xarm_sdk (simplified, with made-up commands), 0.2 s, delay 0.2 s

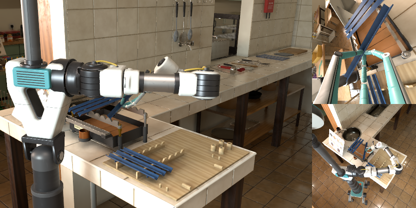R 435 -187 214, 10 72 -69, 2 -69 -72, 0, tips 0 -8 199, 3 3 200, -4 3 199. Base. Camera -1115 -669 743, 93 20 -31, 21 -98 2
arm.set_servo_cartesian([435.3, -187.0, 213.6, -133.7, -4.8, -3.7])
arm.set_gripper_position(0)
arm.move_thumb(0.0, -7.7, 198.9)
arm.move_index(3.4, 3.2, 200.0)
arm.move_middle(-4.3, 3.4, 199.0)
base.move(0.0, 0.0, 0.0)

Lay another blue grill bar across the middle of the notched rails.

arm.set_servo_cartesian([488.7, -116.2, 213.8, -131.0, -5.5, -22.3])
arm.set_gripper_position(57)
arm.move_thumb(0.0, 6.2, 193.5)
arm.move_index(-14.7, -8.4, 191.1)
arm.move_middle(11.2, -7.0, 190.8)
base.move(0.0, 0.1, 0.0)
